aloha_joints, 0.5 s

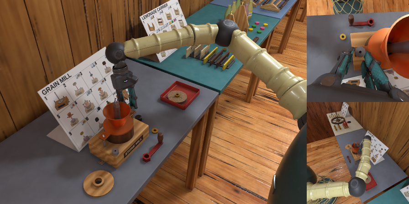R joints 109 41 73 85 -57 -91 -101, 791 -204 145, -25 19 -95, 61 79 0, 30. Torso joints 556. Base. Camera 398 615 903, 25 -73 -63, -95 -33 0
[1.904, 0.719, 1.272, 1.483, -0.999, -1.588, -1.770, 0.27, 0.556, 0.000, 0.000, 0.000]

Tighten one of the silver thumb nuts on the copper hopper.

[1.935, 0.766, 1.241, 1.543, -0.990, -1.487, -1.497, 0.00, 0.557, 0.000, 0.000, -0.001]
